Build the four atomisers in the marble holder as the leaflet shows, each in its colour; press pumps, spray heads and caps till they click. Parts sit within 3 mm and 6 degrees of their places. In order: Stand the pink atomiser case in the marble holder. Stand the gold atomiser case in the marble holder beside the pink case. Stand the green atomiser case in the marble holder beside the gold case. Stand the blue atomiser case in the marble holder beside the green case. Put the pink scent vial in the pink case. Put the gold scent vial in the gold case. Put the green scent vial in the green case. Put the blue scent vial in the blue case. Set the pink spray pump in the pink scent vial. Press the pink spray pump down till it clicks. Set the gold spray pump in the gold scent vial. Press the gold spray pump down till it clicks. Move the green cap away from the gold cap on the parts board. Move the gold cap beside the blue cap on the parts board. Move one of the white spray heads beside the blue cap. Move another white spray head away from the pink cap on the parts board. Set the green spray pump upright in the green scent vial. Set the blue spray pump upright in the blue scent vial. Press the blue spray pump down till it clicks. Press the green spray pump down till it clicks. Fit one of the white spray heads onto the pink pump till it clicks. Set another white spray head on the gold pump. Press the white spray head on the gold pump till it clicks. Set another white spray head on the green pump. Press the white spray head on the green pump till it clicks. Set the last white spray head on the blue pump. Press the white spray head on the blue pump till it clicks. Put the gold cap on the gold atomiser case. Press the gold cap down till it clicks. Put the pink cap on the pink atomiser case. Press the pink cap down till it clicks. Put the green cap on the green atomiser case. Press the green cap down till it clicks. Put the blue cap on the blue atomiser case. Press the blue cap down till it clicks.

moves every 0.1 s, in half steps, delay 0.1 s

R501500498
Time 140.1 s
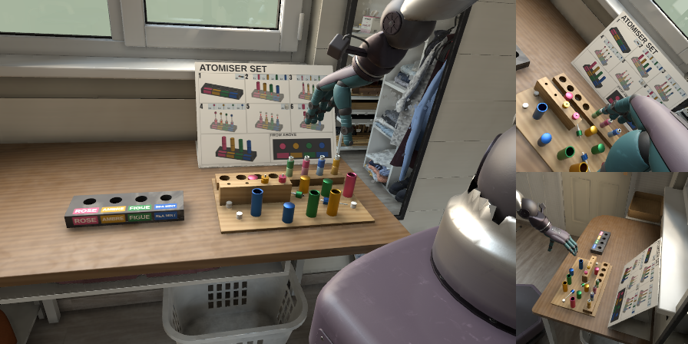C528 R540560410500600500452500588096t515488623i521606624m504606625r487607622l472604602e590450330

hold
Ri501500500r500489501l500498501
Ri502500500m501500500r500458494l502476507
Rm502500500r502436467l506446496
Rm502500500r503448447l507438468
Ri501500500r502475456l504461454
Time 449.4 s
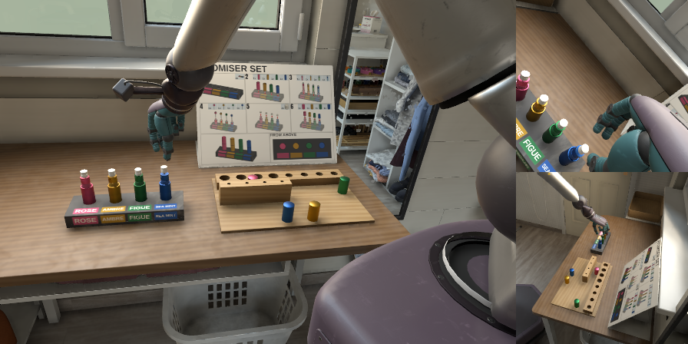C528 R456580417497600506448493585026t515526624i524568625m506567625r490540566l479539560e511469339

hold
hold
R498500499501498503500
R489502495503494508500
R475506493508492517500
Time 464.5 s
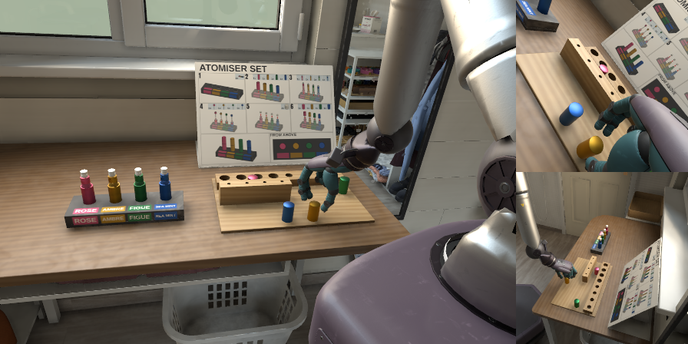C528 R540606412497600503438496578037t515521624i524573625m506573625r490540566l478539559e550471370

R501514498
R501506498
hold
hold
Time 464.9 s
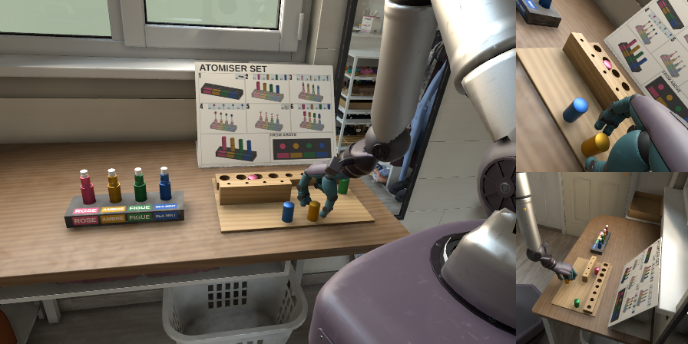C528 R540608412498600503438496578037t515521624i524573625m506573625r490540566l478539559e550473371

hold
Rt500511500i500489500m500488500
hold
Rt500511500i500489500m500493500
Rt500503500i500499500m500499499r500500499
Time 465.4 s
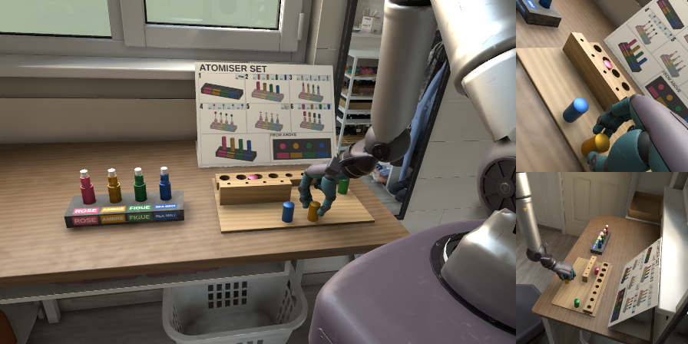C528 R540608412498600503438496578020t515529625i524563625m506564626r490540566l478539559e550473371

Rt500508498i499499499m500496498r500500497l501500498
Rt501508497m500495497
R501488498i499497499r500500497l501500497
R501466498t500509498i500494499m500493498r500500497
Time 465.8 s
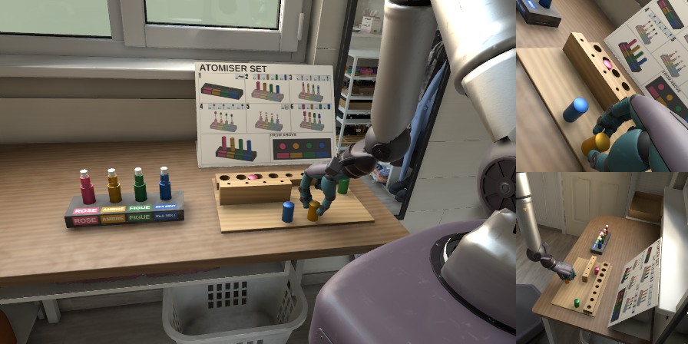C528 R540608412498600503438496578019t516530624i523564625m506564625r490540564l479540557e550473371

R487440499r500500497l500500498
R463422499t500509498r500500497l500500498
R433418499500502500500i499496499r500500497l500500498
R407426499
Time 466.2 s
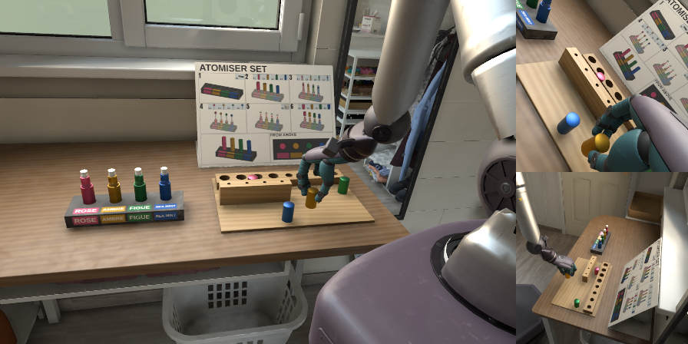C528 R535595412497600503438496578018t515530624i524562625m506563625r490540560l479540555e550463361

R390440498500504500500t501510497i499497499r500501497l500501498
R381452498500504500500
R374458498500504500500
R374464498500504500500r500501499l500501498
